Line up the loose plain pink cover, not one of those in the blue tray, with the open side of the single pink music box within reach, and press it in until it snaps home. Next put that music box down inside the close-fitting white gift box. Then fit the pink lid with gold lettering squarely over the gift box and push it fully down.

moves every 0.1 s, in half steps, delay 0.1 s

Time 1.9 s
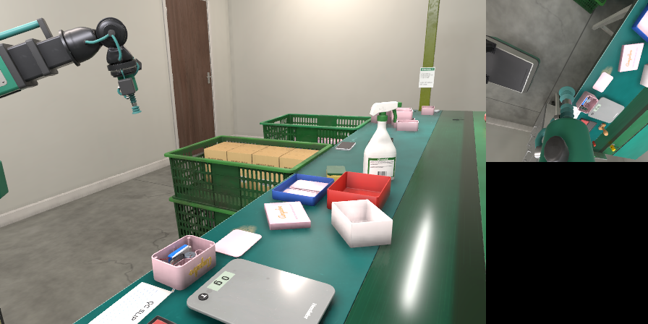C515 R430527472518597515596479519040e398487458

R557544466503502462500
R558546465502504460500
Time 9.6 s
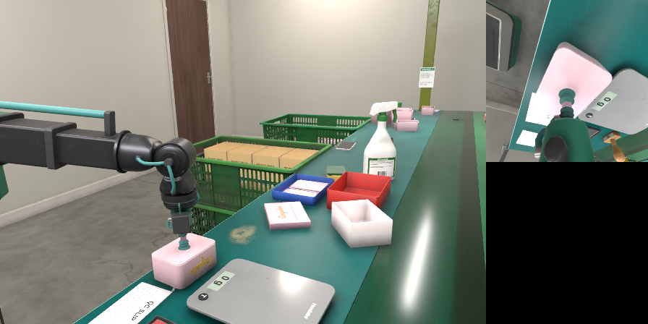C515 R464587409500600497599500516000e439536413

R535416512500486500500
R565428524500482500500
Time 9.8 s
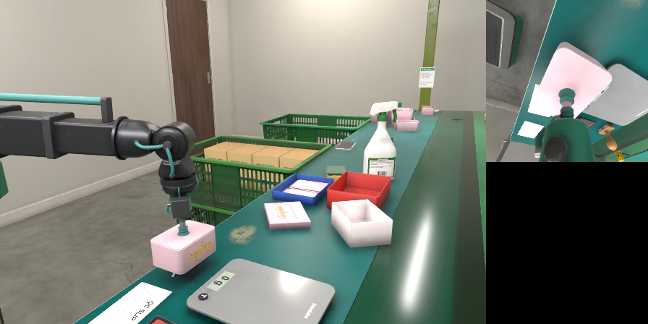C515 R465576410500600498598500521000e441525414

R589450531500480500500
R600474533500482500500
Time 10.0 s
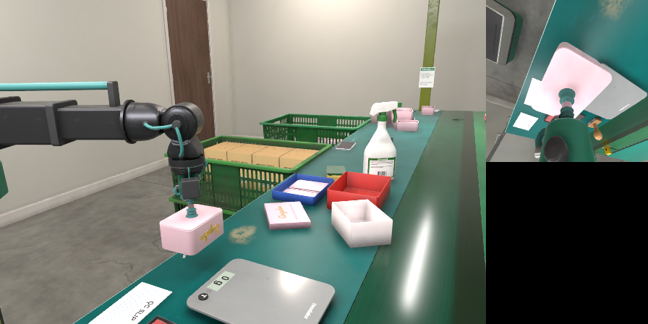C515 R471570412501600498597500526000e446521416

R604490535500482500500
R605496537500480500500
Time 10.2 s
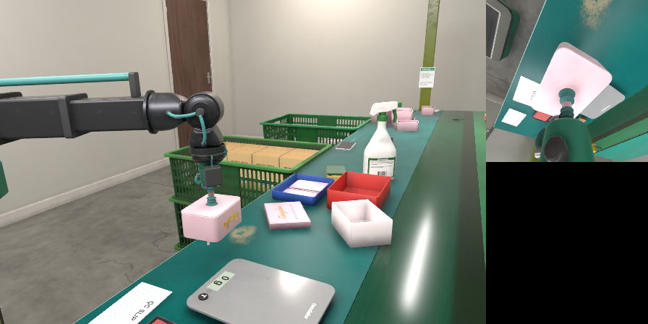C515 R481567416501600497595500532000e456519419

R604498535500480500500
R604498535502480499500
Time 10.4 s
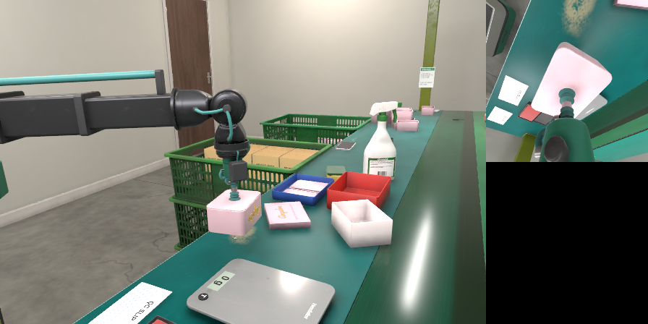C515 R495566421501600497591501541000e473518424

R604500535502480499500
R603500534502480499500
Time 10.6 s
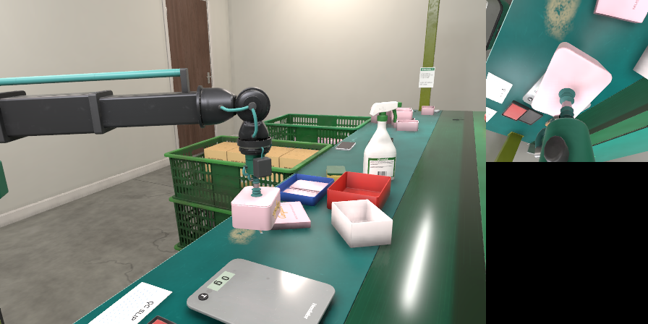C515 R504566424501600498589500546000e479518426

R607500536500480500500
R605500537500480500500
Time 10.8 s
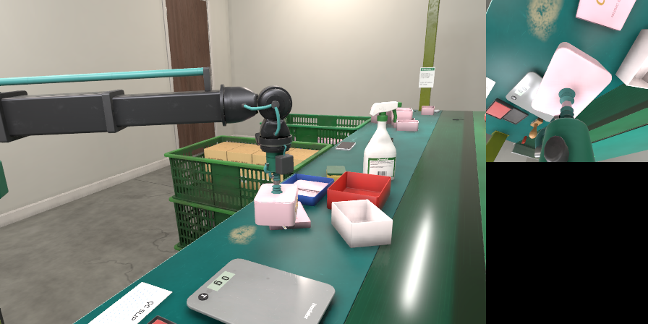C515 R515566428501600498585500553000e490518428

R603498536500482500500
R604498535502482499500
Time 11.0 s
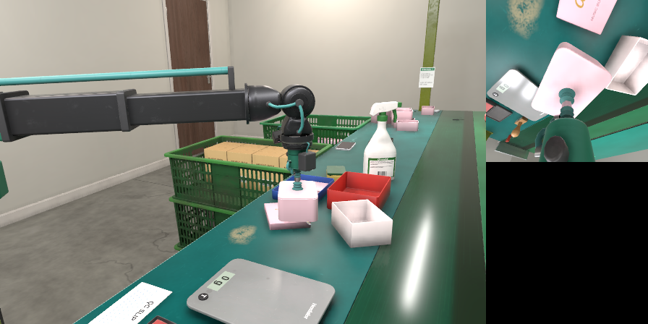C515 R527566432501600498581500559000e501518432

R604500535502480499500
R604502535502480499500
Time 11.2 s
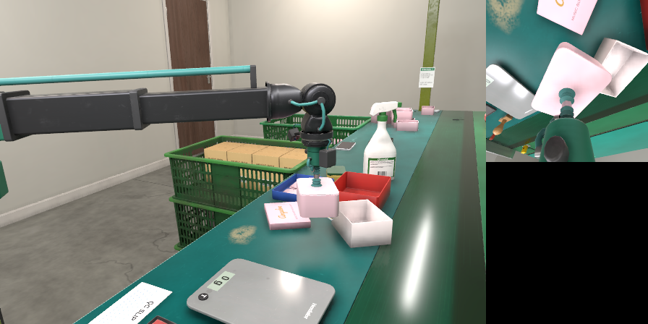C515 R540566437501600499576500566000e517518437

R599506534500482500500
R582512528500484500500
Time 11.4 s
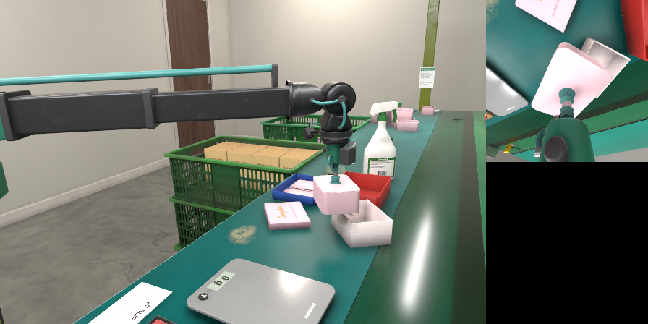C515 R549567440502600499571499570000e523518439

R558514521
R535516512499496498500
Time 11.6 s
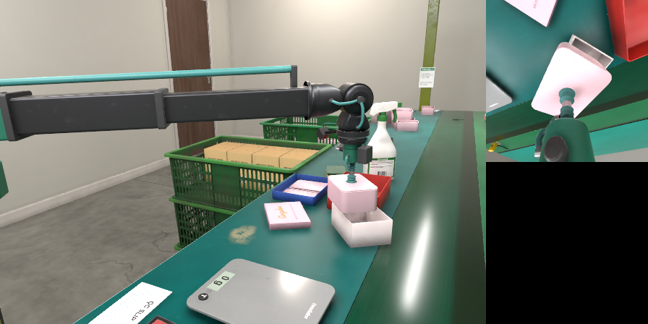C515 R558568443501600499567500574000e533519442

R515510504
hold
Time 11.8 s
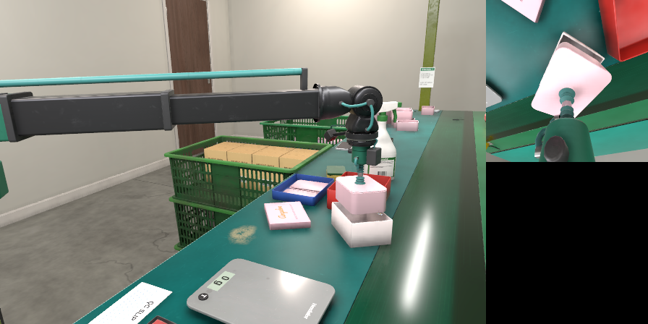C515 R562570445502600499566500575000e537521444

R500498500502500499500
hold
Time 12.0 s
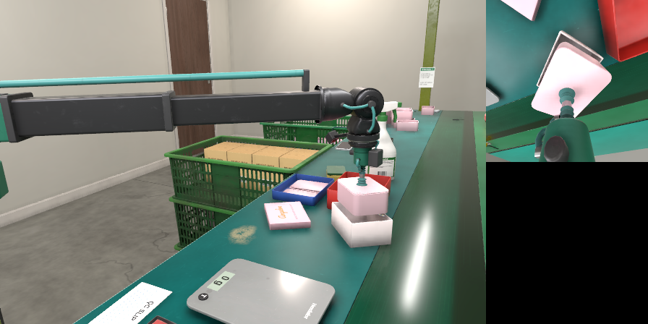C515 R563570445502600499566499575000e537522444

hold
R500506500499500503500
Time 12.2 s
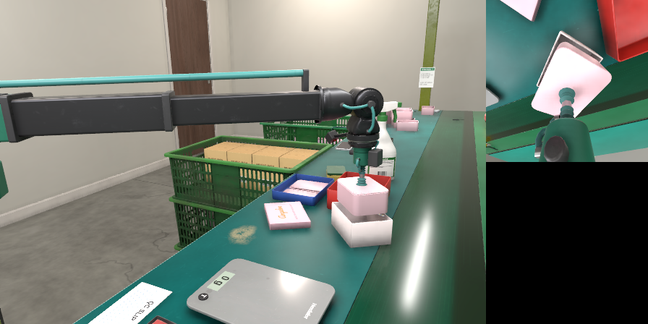C515 R563570445502600500566499575000e537522444

R500514500501500504500
R500522500501500504500
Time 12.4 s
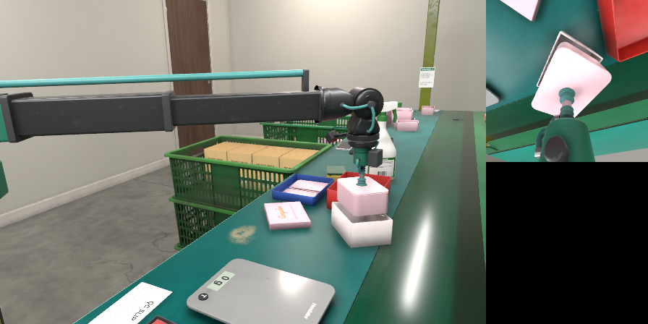C515 R563571445502600500566499575000e537522444

R500530500
R500540500
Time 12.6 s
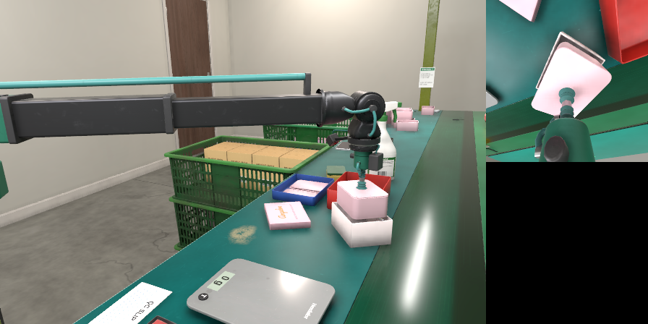C515 R563574445500600500566500575000e538526444

R500546500
R500544500
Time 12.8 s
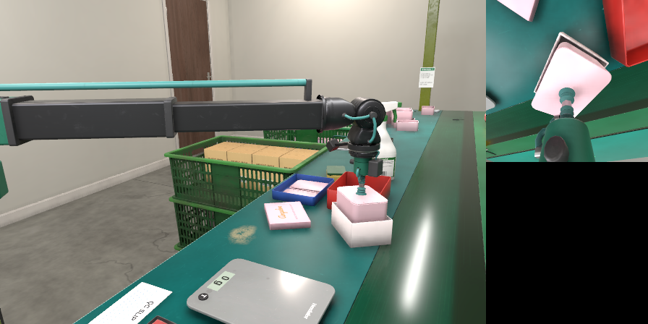C515 R563577445500600500566500575000e538528444

R500540500
R500530500
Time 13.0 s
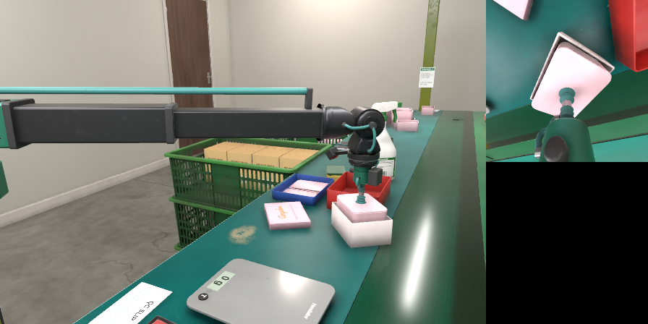C515 R563583445500600500566500575000e538534444

R500522500
R500510500
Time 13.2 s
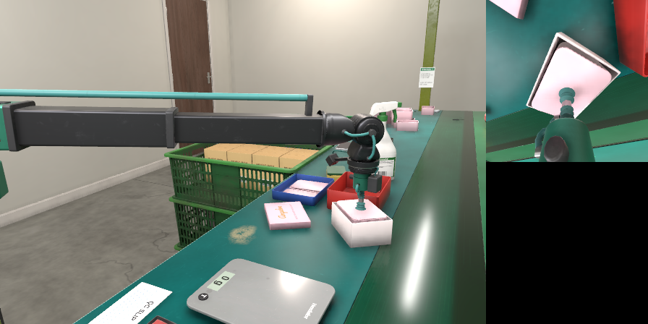C515 R563586445500600500566500575000e538536444

R499506498
hold
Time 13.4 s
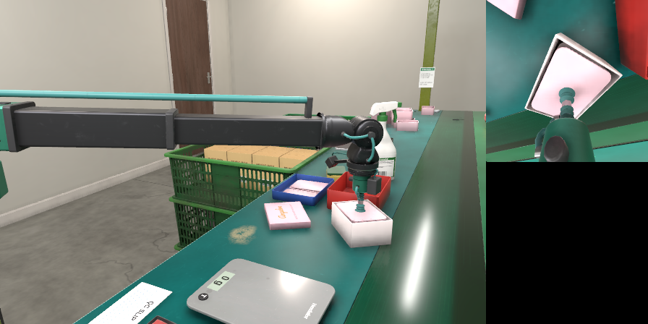C515 R563587445500600499566500576000e538537444

hold
R501504497
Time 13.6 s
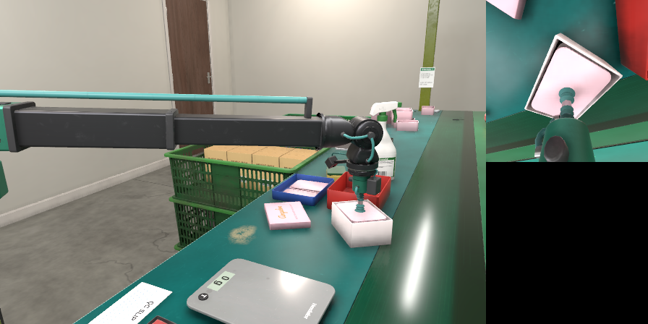C515 R563587445500600499565500576000e538537444

hold
hold
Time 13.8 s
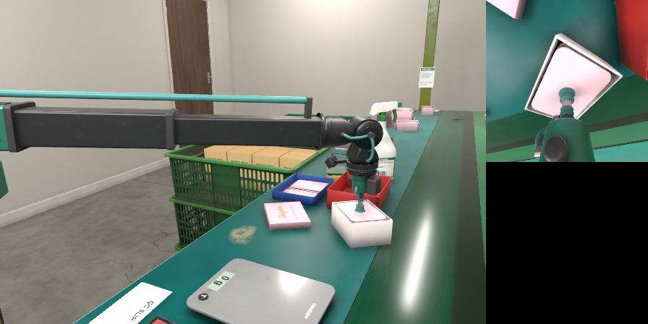C515 R563587445500600499566500576000e538537444

hold
R501504497501500502530
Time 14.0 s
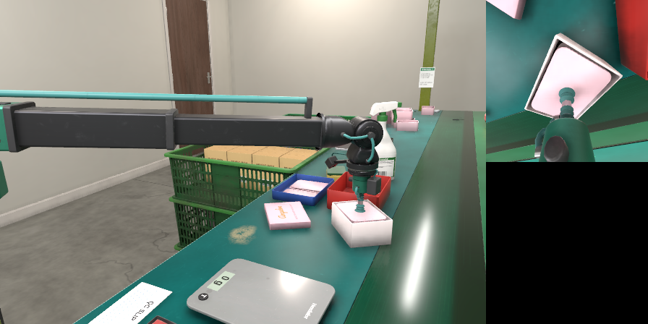C515 R563587445500600500566500576000e538537444

R501502497
hold
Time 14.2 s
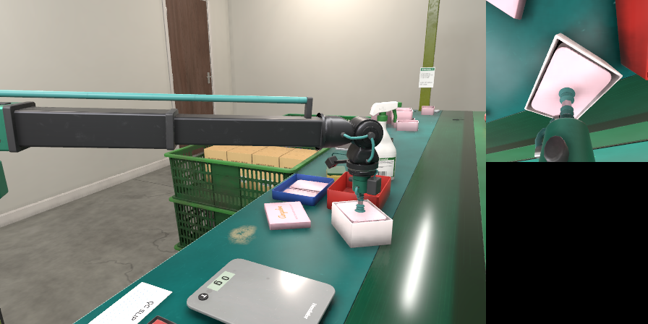C515 R563587445500600500565500576000e538537444

hold
hold
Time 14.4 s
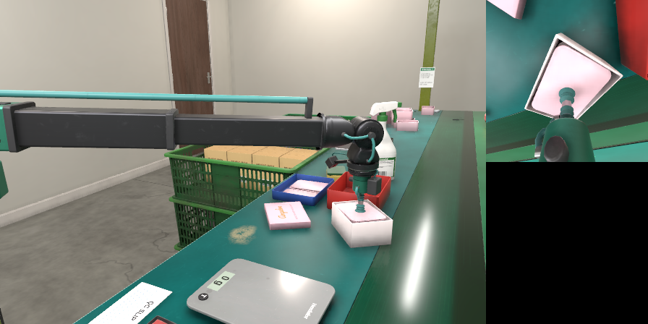C515 R563587445500600500565500576040e538537444

hold
hold
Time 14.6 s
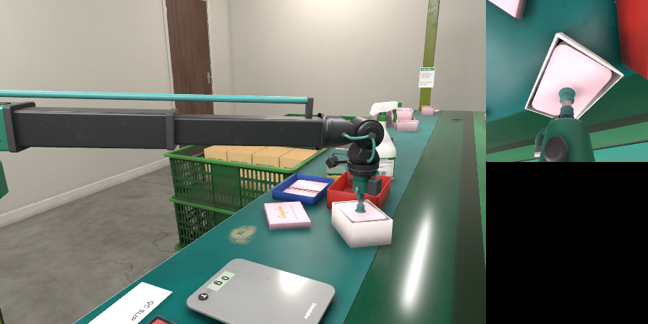C515 R563587445499600500566500576040e538537443

hold
hold
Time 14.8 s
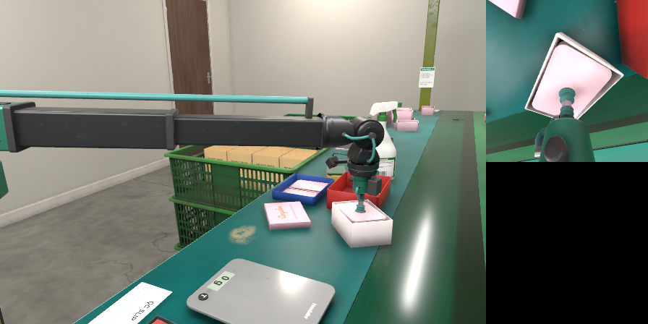C515 R563587445499600500566500576040e539537443

hold
hold
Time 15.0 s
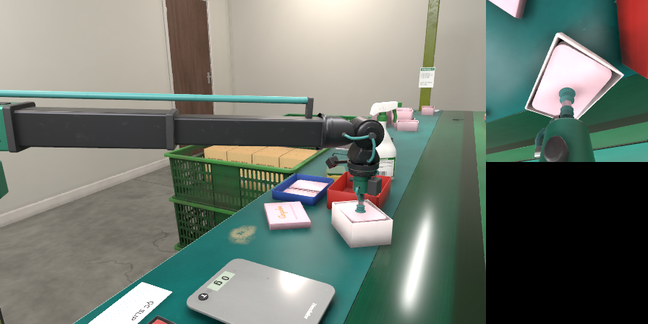C515 R563587445499600500566500576040e539537443

hold
R500484500
